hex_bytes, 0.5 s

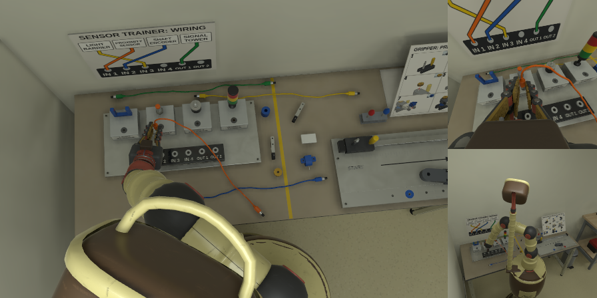R -222 1304 417, 3 66 75, 100 4 -8, 13. Camera 1485, 0 96 26, 100 0 0

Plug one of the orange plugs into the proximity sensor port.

6AE815ABE81687174BFFF
